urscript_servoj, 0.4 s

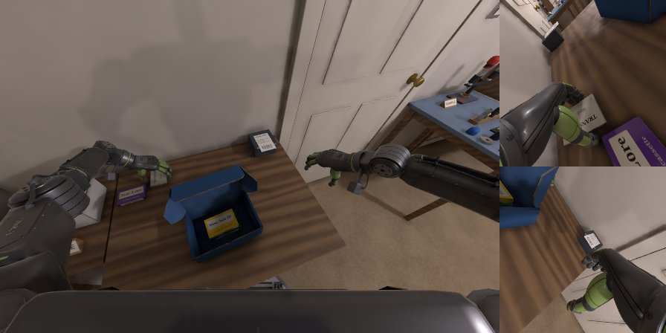R joints 64 75 -81 119 69 -37 2, 442 -251 919, 14 -1 -99, 70 71 8, 83, tips 15 -2 124, 21 96 125, 4 96 125, -13 96 121, -28 97 106. L joints 59 42 -75 25 125 -72 -104, 527 423 775, 0 1 -100, -33 94 1, 85, tips 15 3 124, 21 -97 125, 4 -97 125, -12 -97 122, -28 -98 106. Torso joints 450. Base. Head 0 52. Camera 98 0 1412, 61 0 -79, 0 -100 0
servoj([1.1194, 1.3093, -1.4189, 2.0735, 1.1995, -0.6464, 0.0304]) # right
rq_move(34) # right
set_thumb([0.015, -0.002, 0.124]) # right
set_index([0.021, 0.096, 0.125]) # right
set_middle([0.004, 0.096, 0.125]) # right
set_ring([-0.013, 0.096, 0.121]) # right
set_little([-0.028, 0.097, 0.106]) # right
servoj([1.0372, 0.7364, -1.3054, 0.4426, 2.1777, -1.2505, -1.8167]) # left
rq_move(30) # left
set_thumb([0.015, 0.003, 0.124]) # left
set_index([0.021, -0.097, 0.125]) # left
set_middle([0.004, -0.097, 0.125]) # left
set_ring([-0.012, -0.097, 0.122]) # left
set_little([-0.028, -0.098, 0.106]) # left
set_torso([0.450])
set_base([0.000, 0.000, 0.0000])
set_head([-0.0014, 0.9092])

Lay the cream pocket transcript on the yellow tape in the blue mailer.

rq_move(35) # right
servoj([1.0383, 0.7382, -1.3060, 0.4456, 2.1763, -1.2492, -1.8151]) # left
rq_move(93) # left
set_thumb([0.015, -0.010, 0.124]) # left
set_index([0.021, -0.085, 0.125]) # left
set_middle([0.004, -0.084, 0.125]) # left
set_ring([-0.012, -0.085, 0.122]) # left
set_little([-0.028, -0.091, 0.109]) # left
set_base([0.000, 0.000, 0.0002])
